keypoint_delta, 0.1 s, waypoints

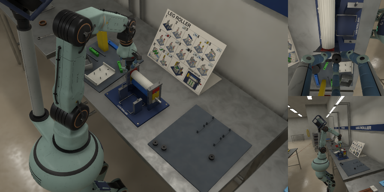R -80 1032 1098, 1 100 0, -98 1 -20, 29, tips 0 -23 147, 20 11 146, -19 11 146. Base. Camera 2076, 0 75 66, 100 0 0

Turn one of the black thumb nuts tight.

R500500499487500520514500483t500502500i498499500m502499500 B500500500
